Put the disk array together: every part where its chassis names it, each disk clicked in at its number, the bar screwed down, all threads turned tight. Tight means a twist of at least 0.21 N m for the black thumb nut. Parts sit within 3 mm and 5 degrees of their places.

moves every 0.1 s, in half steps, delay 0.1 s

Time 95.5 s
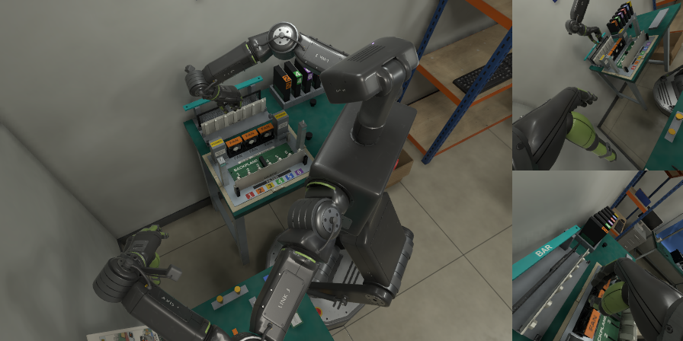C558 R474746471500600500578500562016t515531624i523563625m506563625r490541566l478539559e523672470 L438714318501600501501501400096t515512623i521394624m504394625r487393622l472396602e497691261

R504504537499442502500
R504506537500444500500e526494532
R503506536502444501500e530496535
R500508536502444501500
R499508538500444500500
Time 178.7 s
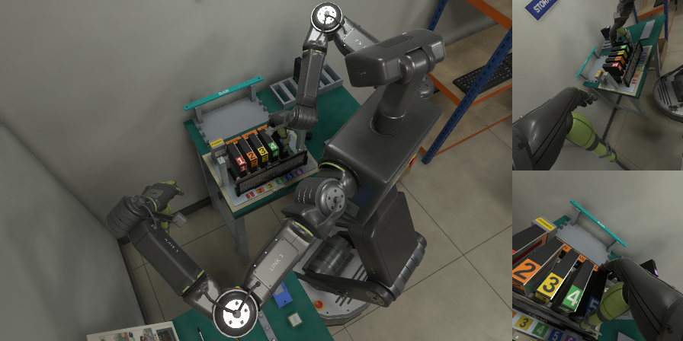C558 R517751440498600499455500589096t515491624i521606624m504604625r488599622l472599605e553667481 L442714350501600501482501402096t515512623i521394624m504394625r487393622l472396602e489691283

R504526501t502547501i499474505m500484501
R506528502
R504528501
R504530501
hold
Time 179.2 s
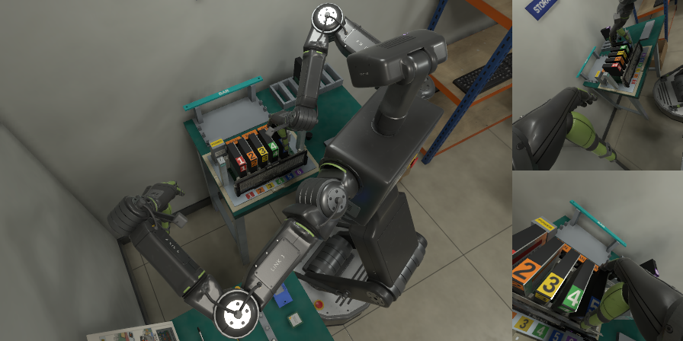C558 R517751440497600499455500589096t514491624i520607624m503605625r488599622l472599605e553668481 L443714350500600501482501402096t515512623i521394624m504394625r487393622l472396602e489691283

hold
R504516501
R504506501t502535503i500480505m501488501
R504506501t500511502i500493502m500496500
Rt500498500i500501500m500501500r500501500l500501500
Rt500497499i500503498m500503499r500504500l500503499
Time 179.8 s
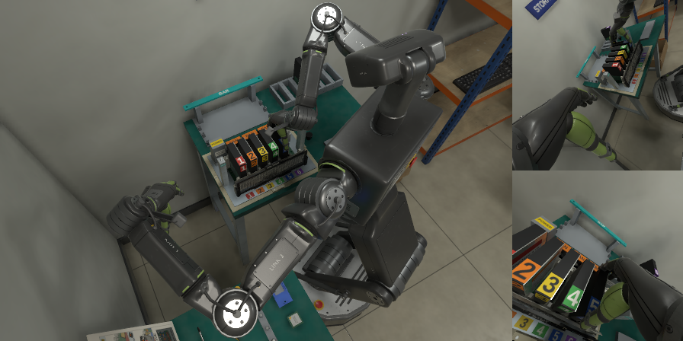C558 R517751440498600499455500589096t514490623i520608623m503606625r488599622l472599605e553667481 L442714350501600500482501402096t515512623i521394624m504394625r487393622l472396602e489691283

Rt500496499i500505497m500505498r500506500l500504498
Rt501491496i500507495m500507497r500513497l500510494
Rt501491495i500505497m501504498
Rt501494497i501499500
Rt501501500l500502498
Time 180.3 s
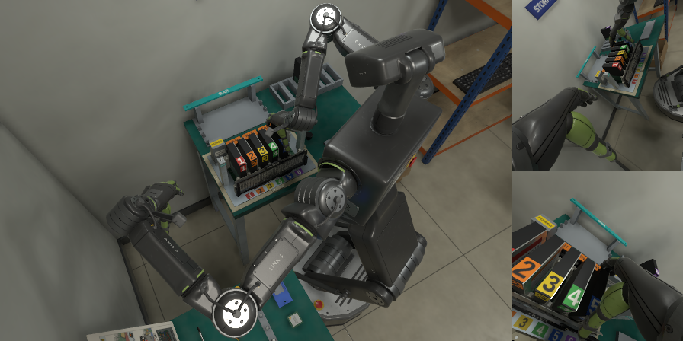C558 R518752440499600499455501589096t514479619i521614619m504612622r488613619l472609599e553668481 L442714350501600500482501402096t515512623i521394624m504394625r487393622l472396602e489691283

Rt501503501
R503494499i500499501
R503476499
R504454505
R508442520
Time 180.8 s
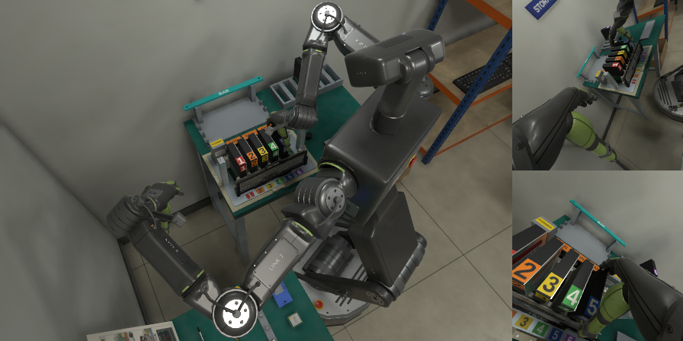C558 R518749440499600498455501589096t515482620i521612621m504612622r488613619l472607601e553666481 L442714350501600500482501402096t515512623i521394624m504394625r487393622l472396602e489691283

R516442537
R524454567
R533468595
R537482612e614486560
R540492616
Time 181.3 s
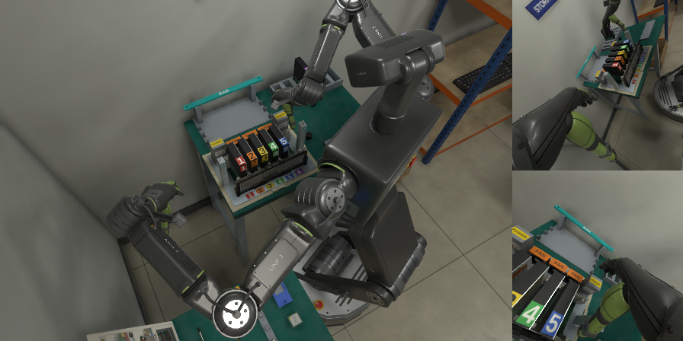C558 R524737460499600498455501589096t515482620i521612621m504612622r488613619l472607601e577657495 L442714350501600501482501402096t515512623i521394624m504394625r487393622l472396602e489691283

R540500616503498499500
R538506615
R538510615
R538512615e614546521
R540516616e609552514
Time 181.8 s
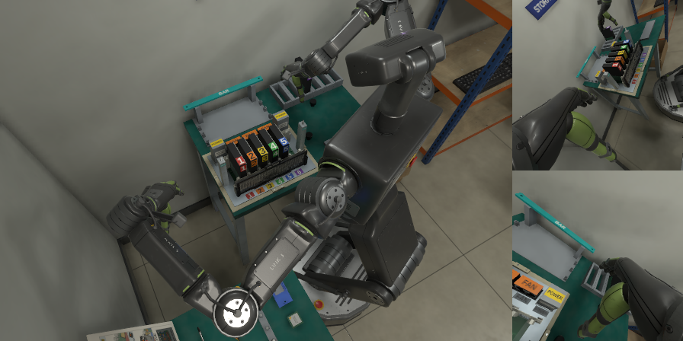C558 R534739491499600499454501589096t515482620i521612621m504612622r488613619l472607601e609664504 L442714350501600501482501402096t515512623i521394624m504394625r487393622l472396602e489691282

R540518616e598558506
R540520616
R539522613503500499500
R536522607
R533520597e541532494
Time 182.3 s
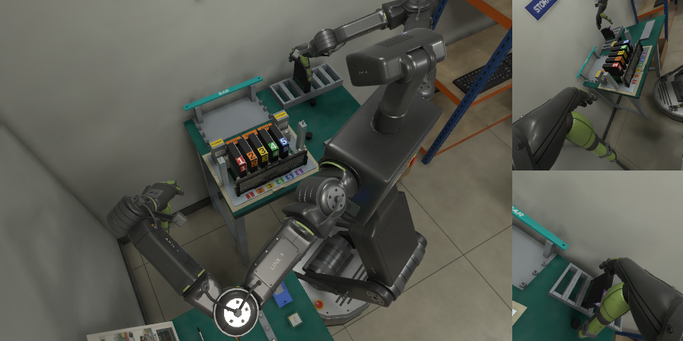C558 R543744519500600499453500588096t515482620i521612621m504612622r488613619l472607601e627674504 L442714350501600501482501402096t515512623i521394624m504394625r487393622l472396602e489691283

R526516576e525522495
R520510552502500501500e512510496
R509502526e508508498
R504498508e503502499
hold
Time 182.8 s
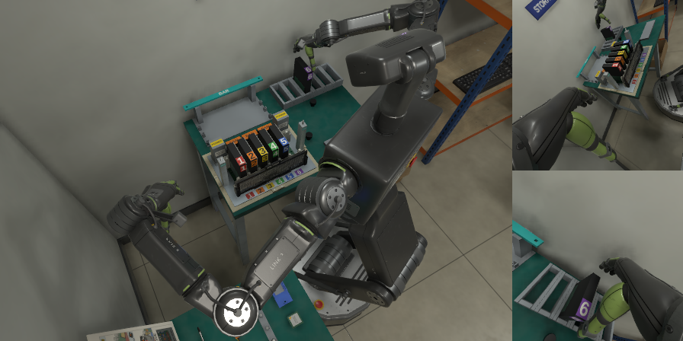C558 R548747534499600500453500588096t515482620i521612621m504612622r488613619l472607601e634679503 L442714350500600501482501402096t515512623i521394624m504394625r487393622l472396602e489691283

hold
R501512496
R499528494500498500500t500504502i500496503m500495503r500493503l500494504
R501536496t500506503
R501530498i500493504m500495503r500494502
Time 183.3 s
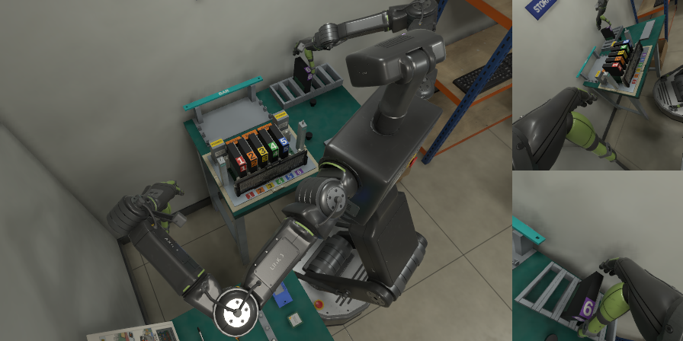C558 R547752533499600500452500588096t515484621i521610623m504609624r488608621l472602604e632680504 L442714350501600500482501402096t515512623i521394624m504394625r487393622l472396602e489691283

R503518499t500504502i500492503m500495501r500495501l500496502
Rt500504502i500498501m500494501r500495500l500496502
Rt500504501i500501500m500495500r500495500l500496502
Rt500506502i500495502m500498500l500503499
Rt500522504i499485504m500493501
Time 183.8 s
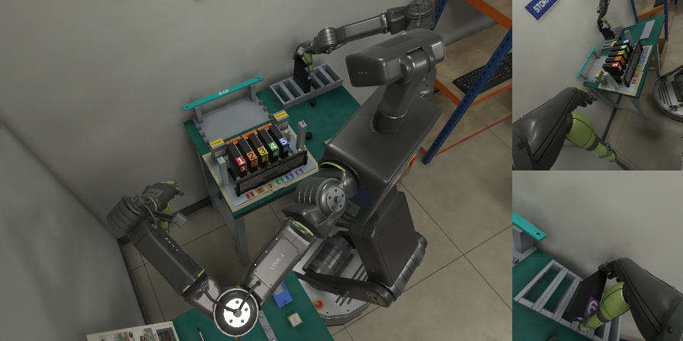C558 R547755534499600500452499588096t515489623i521608623m504605625r488601622l473596606e632681504 L442714350501600500482501402096t515512623i521394624m504394625r487393622l472396602e489691283

Rt501539503i499476505m500488501
Rt501545502i499474505m500486501
Rt501546501i499472505m500483500r499498500l499500500
R503498499r499497500
R503480499
R503460499r500499500
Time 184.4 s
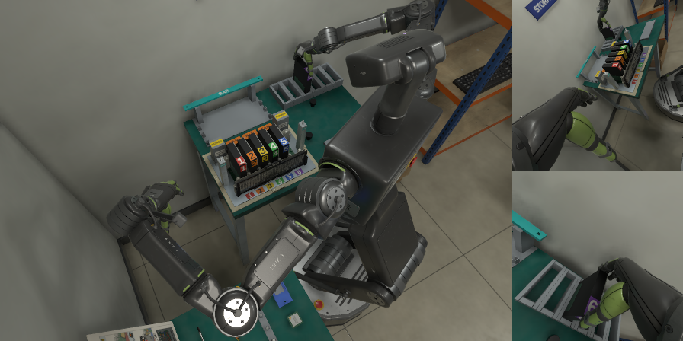C558 R547754533499600500452500588096t515492624i521606624m504605625r487598621l472597606e632681504 L442714350501600500482501402096t515512623i521394624m504394625r487393622l472396602e489691283

R499438497
R498424489
R492414466
R488412439
R481412417e486464500
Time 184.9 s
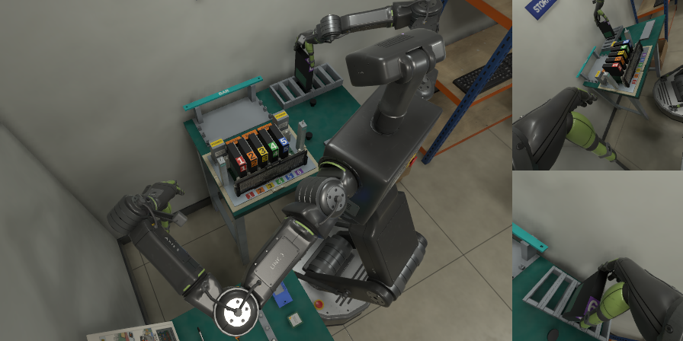C558 R546736527499600500453500588096t515492624i521606624m504604625r487598621l472596606e635677503 L442714350500600500482500402096t515512623i521394624m504394625r487393622l472396602e489691283

R479416406
R476422399
R477430395499500502500
R476434389
R477440388e433440496
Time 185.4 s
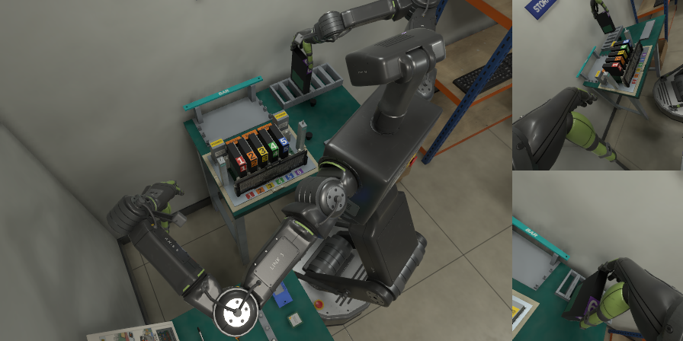C558 R540718503498600500453499588096t515492624i521606624m504604625r487598621l472597606e628668503 L442714350501600500482500402096t515512623i521394624m504394625r487393622l472396602e489691282

R475446387e422434491
R475452384e414434485
R474462381e405436477
R474470381499498502500e399438463
R474488381t501544501i500471505m501482501e392444456
